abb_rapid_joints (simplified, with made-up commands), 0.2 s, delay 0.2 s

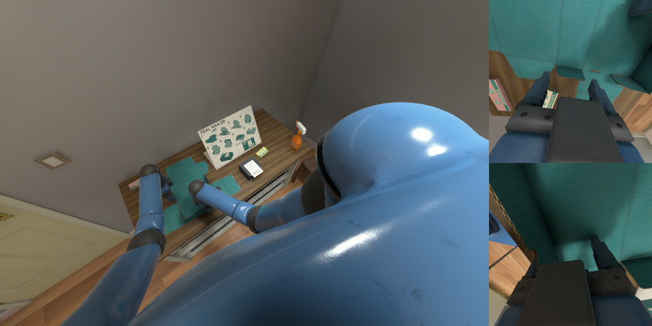R joints -25 11 72 -1 -82 -63, 460 -37 14, 3 0 -100, 100 -3 3, 76. L joints -13 32 53 0 -85 -80, 599 96 80, 0 0 -100, -100 4 0, 77. Torso joints 719. Base. Camera 84 -40 908, 45 -31 -84, -57 -82 0
T_ROB_R: MoveAbsJ [-25.5,11.1,72.2,-0.6,-82.1,-62.6], v10, fine, tool0;
T_ROB_R: g_MoveTo 76.4;
T_ROB_L: MoveAbsJ [-12.8,31.5,53.0,0.2,-84.6,-79.6], v10, fine, tool0;
T_ROB_L: g_MoveTo 76.8;
Set_torso [718.8];
Set_base [0.0,0.0,0.0];

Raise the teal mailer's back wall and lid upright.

T_ROB_R: MoveAbsJ [-25.0,12.3,69.0,0.0,-81.3,-63.3], v80, fine, tool0;
T_ROB_R: g_MoveTo 76.2;
T_ROB_L: MoveAbsJ [-12.7,33.9,42.3,0.3,-76.2,-79.7], v300, fine, tool0;
